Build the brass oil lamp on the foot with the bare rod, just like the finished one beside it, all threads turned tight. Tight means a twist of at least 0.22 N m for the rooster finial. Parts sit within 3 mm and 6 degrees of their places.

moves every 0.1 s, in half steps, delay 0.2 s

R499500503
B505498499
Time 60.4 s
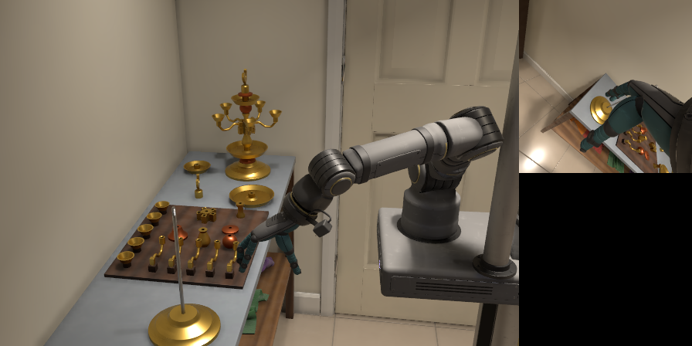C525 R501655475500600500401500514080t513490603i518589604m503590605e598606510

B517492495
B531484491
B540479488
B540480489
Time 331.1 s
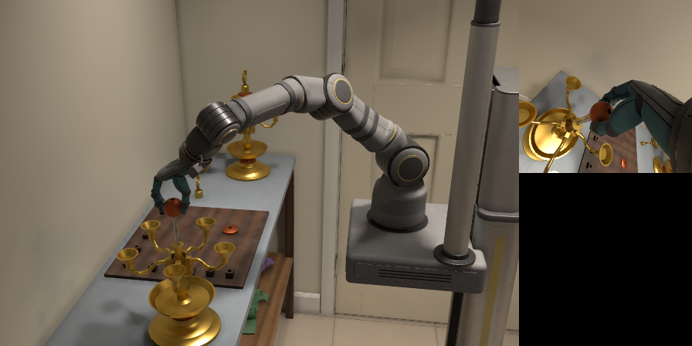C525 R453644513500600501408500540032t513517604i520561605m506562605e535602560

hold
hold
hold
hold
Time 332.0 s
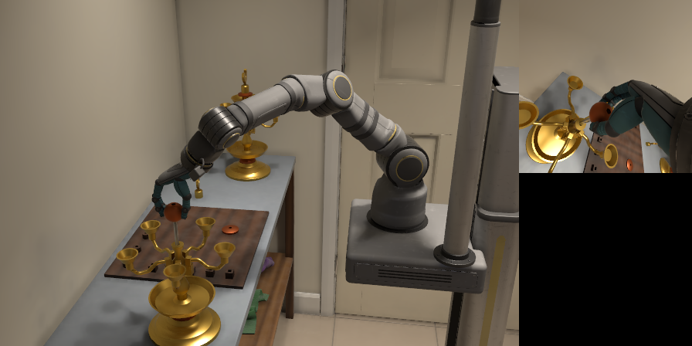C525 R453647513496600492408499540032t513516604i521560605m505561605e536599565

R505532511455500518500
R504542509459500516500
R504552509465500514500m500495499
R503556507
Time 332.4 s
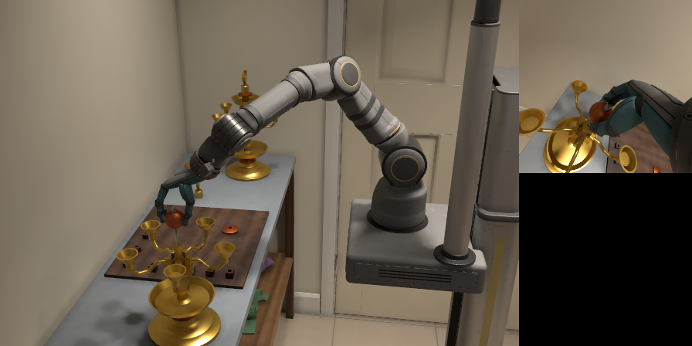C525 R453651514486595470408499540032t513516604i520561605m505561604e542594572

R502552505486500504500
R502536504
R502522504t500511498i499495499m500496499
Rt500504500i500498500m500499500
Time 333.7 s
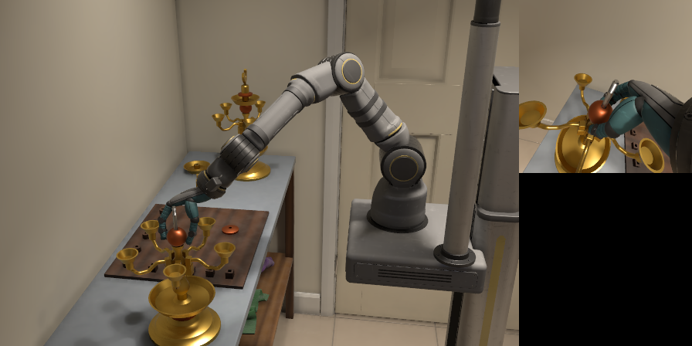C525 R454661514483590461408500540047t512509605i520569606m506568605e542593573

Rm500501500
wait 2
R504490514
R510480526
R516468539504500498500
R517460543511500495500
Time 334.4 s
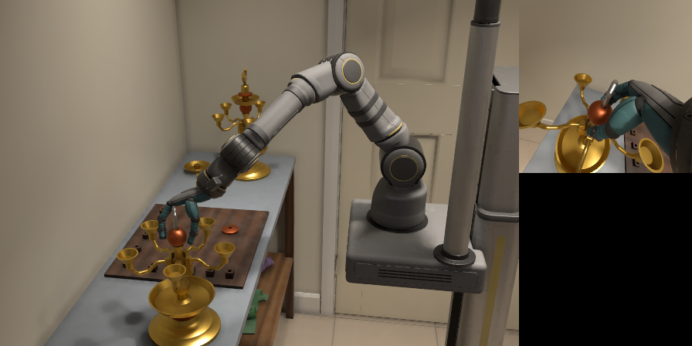C525 R454660515483590461408500540050t513508605i520571606m506571605e543593573

R515452544520500491500
R515446537529500487500
R514444535535500484500
R514444531536500483500
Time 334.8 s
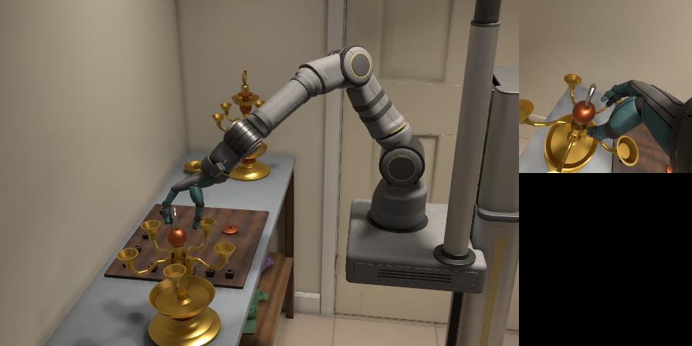C525 R457653522486594468409500540050t513508605i520571606m506571605e548589576

R512452525531500486500
R511462519524500489500
R508476512515500493500e494504501
hold
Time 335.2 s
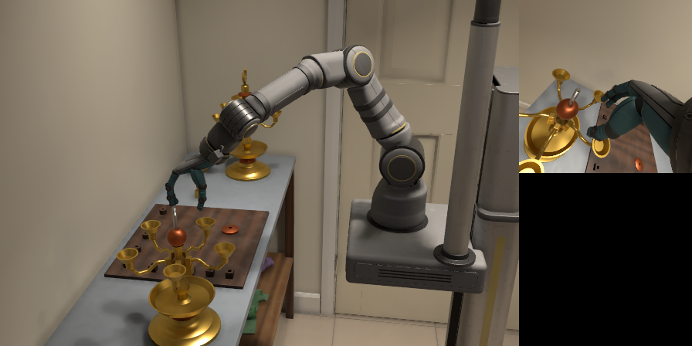C525 R459646526493598484408500540050t513508605i520571606m506571605e548589575

hold
hold
hold
hold
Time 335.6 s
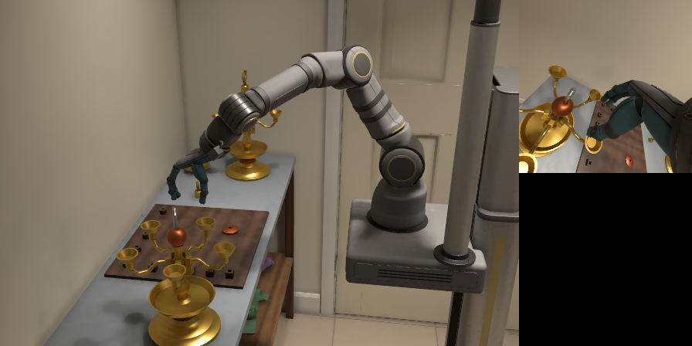C525 R460644527495599488408500540050t513508605i520571606m506571605e547590575

hold
R499500503
R496500502
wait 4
B501497500
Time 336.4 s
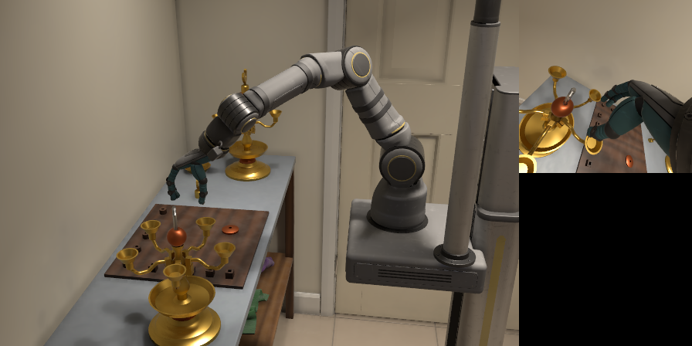C525 R459644527495599488409500540050t513508605i520571606m506571605e547590575

B505490500
B511478500
B517466500
B522455500
B525448500
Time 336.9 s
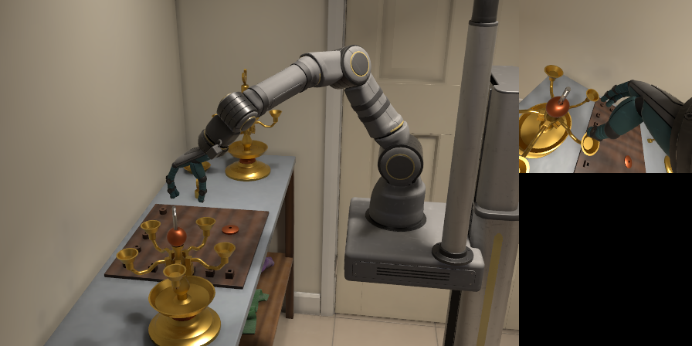C525 R458644533495599489408500540050t513508605i520571606m506571605e545590583

R499500503 B528442500
B530439499
B531438499
B529440500
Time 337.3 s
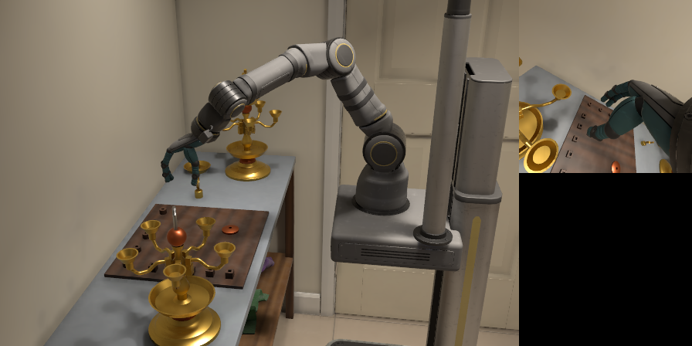C525 R451644556495599489409500540050t513508605i520571606m506571605e538590607

B527444500
B524450500
B520459500
B514471500
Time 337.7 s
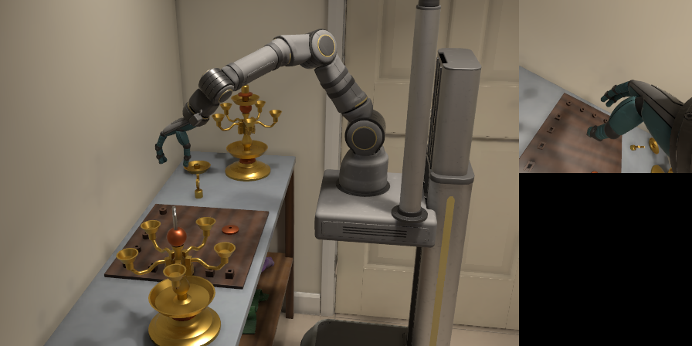C525 R444644582495599488409500541050t513508605i520571606m506571605e531590632

B508483500
hold
hold
hold
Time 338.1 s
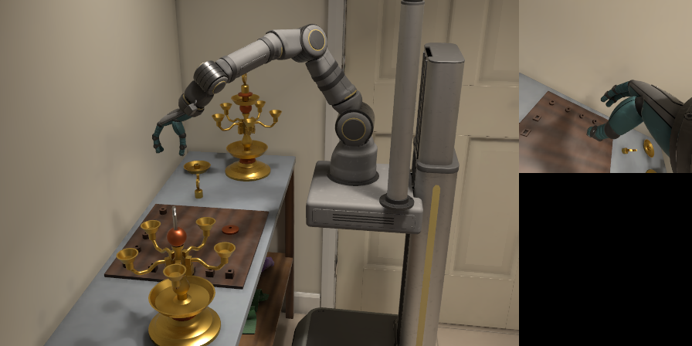C525 R441644594495599488409500540050t513508605i520571606m506571605e529590640

hold
hold
R500504524502502499500t500504500i500496500m500496500
R501510550504502498500t500505500m500495500
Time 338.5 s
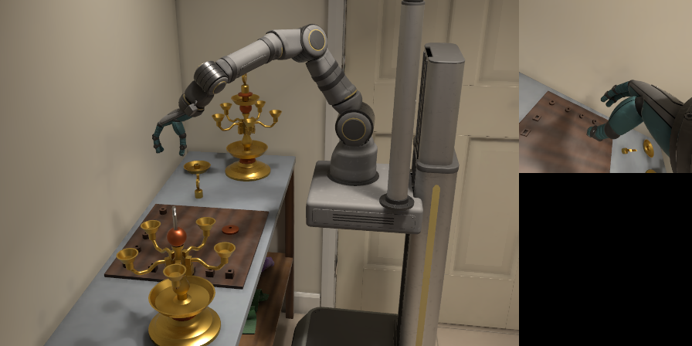C525 R441644593495599488409500540050t513508605i520571606m506571605e529590641

R500520586507504497500i500495500m500495500
R501528614508506494500t500504500i500496500m500496500
R500534634510510493500i499498500m500499500
R499538643512512492500t500508499i499496499m500497499
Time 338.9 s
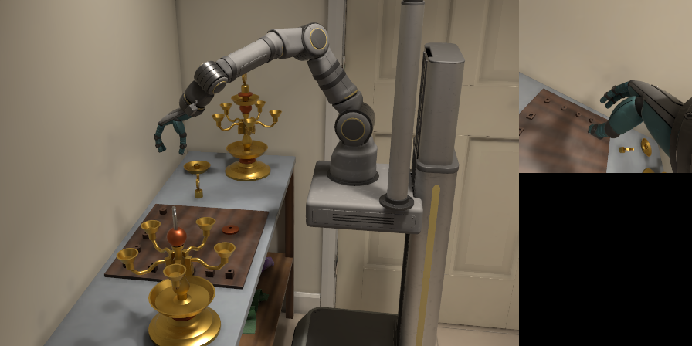C525 R441646601495599491409500542041t513512605i520566606m506566605e532588643

R497542648512514492500t500500499i500499500m500499500
R497546648512516492500t500504500i500497500m500497500e508500532
R495550647512518492500t500498500i500501500m500500501
R492552646512522492500
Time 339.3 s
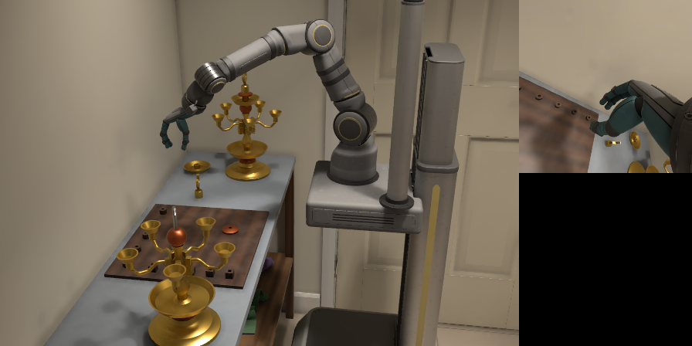C525 R441651620498600496411500546033t513517604i520563605m506563605e535587646

R489556646512524492500t500498500
R489558646512526492500m500501500
R489562644511528491500
R486564643511530491500
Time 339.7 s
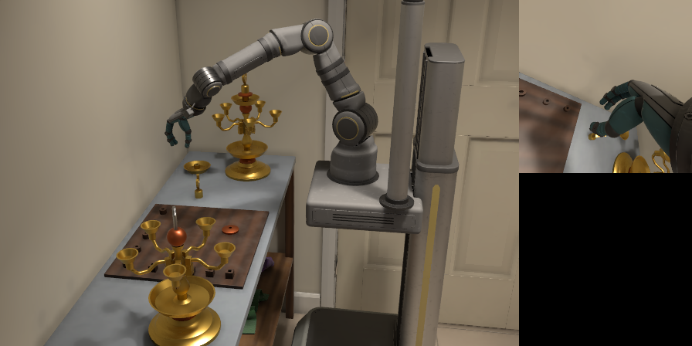C525 R440659642502600502417501555035t513515604i520564605m506563605e534588651

R485566641511530491500e451544542
R485566641511530491500
R490566641511530491500
R494566641510532489500
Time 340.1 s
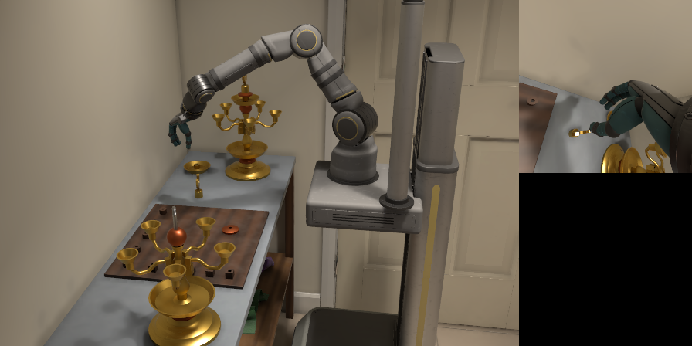C525 R438670667509599507428501569036t513515604i520564605m506564605e526595658

R500564641510532489500
R506562643510530489500
R515560643510530489500
R522560644510528489500e472568544
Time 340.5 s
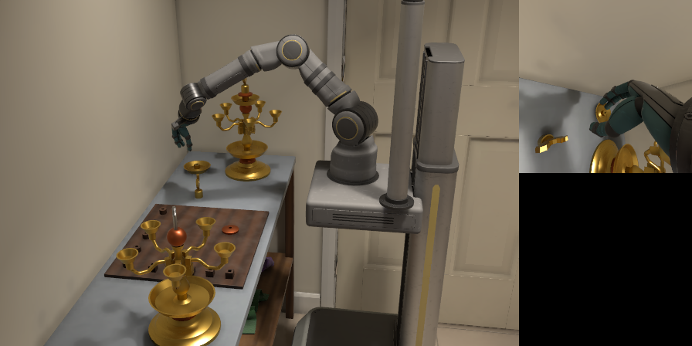C525 R437681689517598510440502580036t513515604i520564605m506564605e518604664

R529558641510528489500e477570546
R533558639508526490500
R530564629508524490500
R525570612507520490500
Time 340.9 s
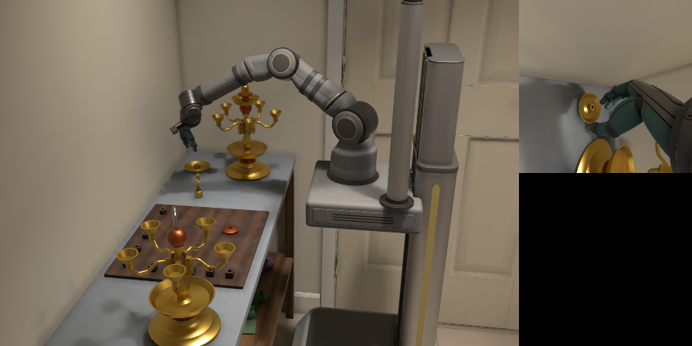C525 R440690711525596512454501589036t513515604i520564605m506564605e514615671

R514570579506514493500
R506564546503510497500
R499544518
hold
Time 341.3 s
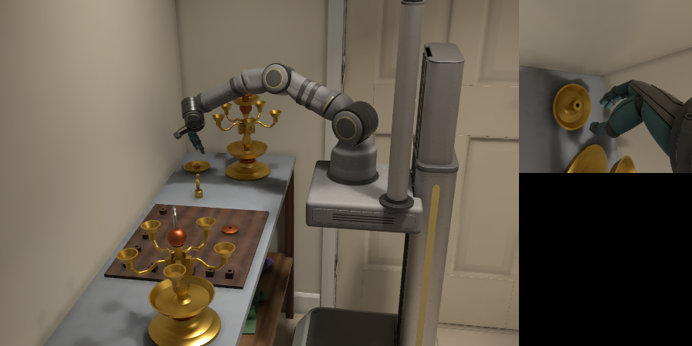C525 R444699727530595512463500593036t513515604i520564605m506564605e511625674

hold
R500502500
hold
hold
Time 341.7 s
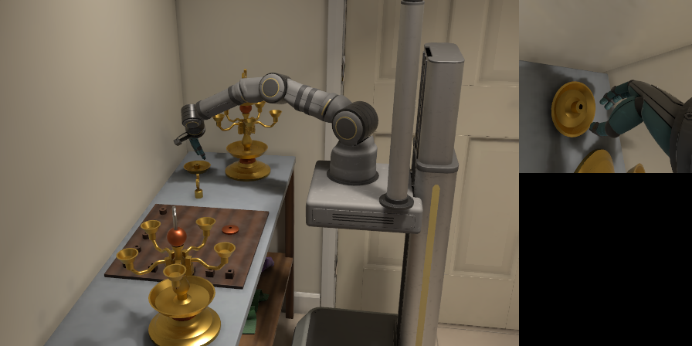C525 R444705729531594512465500594036t513515604i520564605m506564605e510631675

hold
hold
hold
R501498497
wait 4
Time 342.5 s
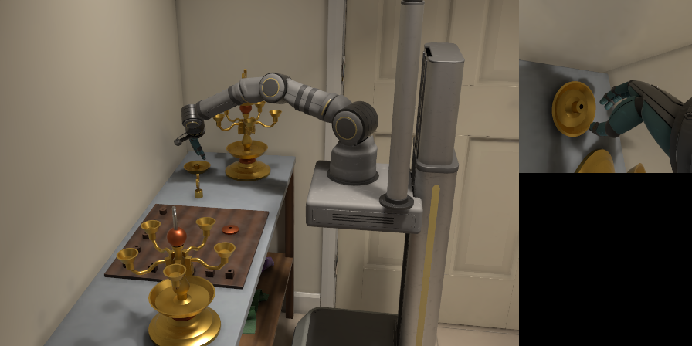C525 R444705729531594512465500594036t513515604i520564605m506564605e510630675

R489510496
R481522491
R473534488
R473540488
R479542492
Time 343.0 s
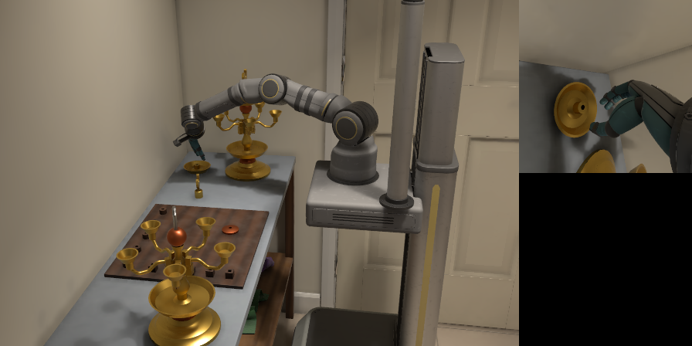C525 R442706728531594512465500594036t513515604i520564605m506564605e508634674

R487538495
R495528498
hold
hold
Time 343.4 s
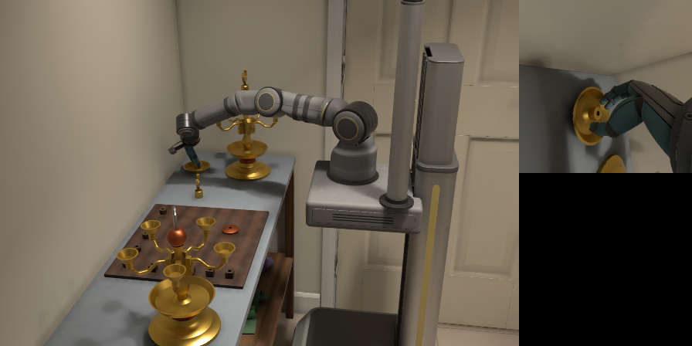C525 R439713727531594512465500594036t513515604i520564605m506564605e506642672

Rt500503500i500498500m500497500
Rt500505500i500495500m500495500
Rm500495500
Rt500504500i500495500m500495500
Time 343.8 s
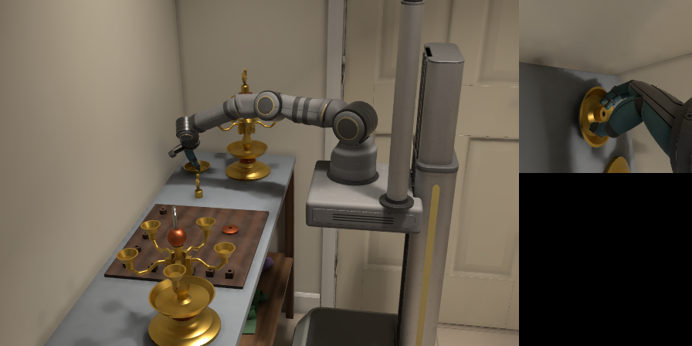C525 R439714727531594512465500594035t513516604i520563605m506563605e506643671

Rt500503500i500495500m500495500
Rt500503500i500496500m500495500
Rt500503500i500495500m500494500
Rt500503500i500495500m500494500
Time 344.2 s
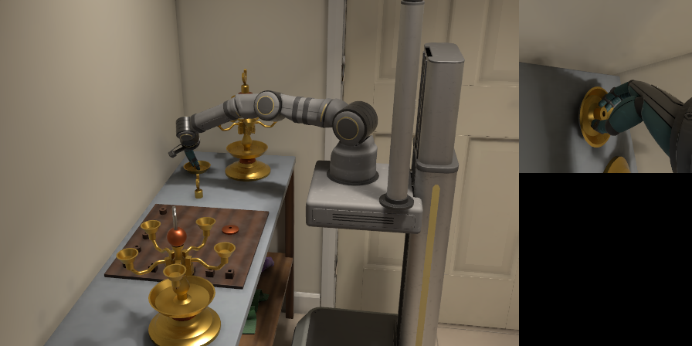C525 R439714727531594512465500594022t513521604i520556605m506556605e506643672

Rt500504500i500495500m500500499
Rt500499500i500495500
Rt500504499i500498499m500496498
Rt501513496i499494497m499491497
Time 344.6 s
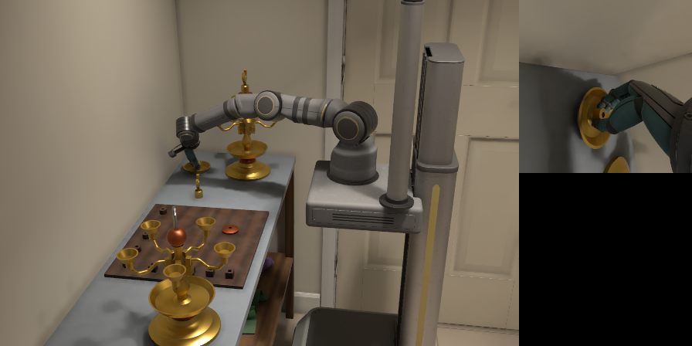C525 R439714727531594512465500594017t513523605i520552606m506553606e506643672

Rt501517495i499493497m499490497
Ri499494498
Rt501516495
hold
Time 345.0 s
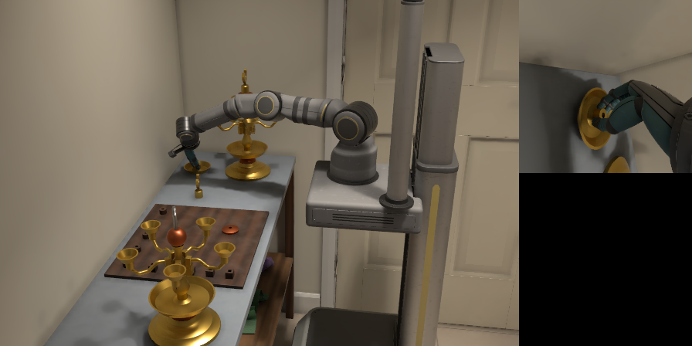C525 R439714727531594512465500594013t513524604i520550605m506551605e506643672

Rt501517495i499494498
hold
Rm500491496
Rt501517494i498493498m500490496
Rt501518494
R500496500
R500478500t501519493i499492497
R500454500m499489495
R500422500t501520493i499491497
R500402500t501521492m499488494
R500390500
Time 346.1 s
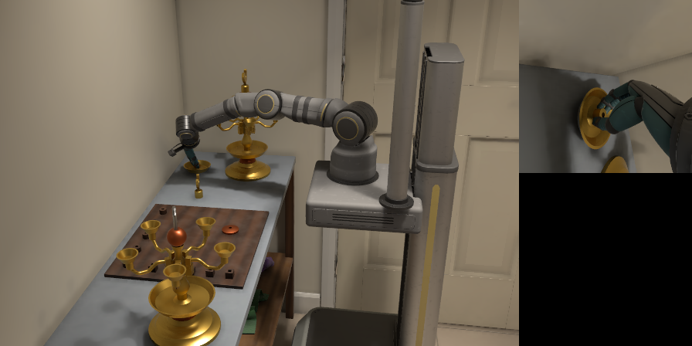C525 R439712727531594512465500594013t513525604i520550605m506551605e506641672

R500390500
R500402500
R500420500
R502448499
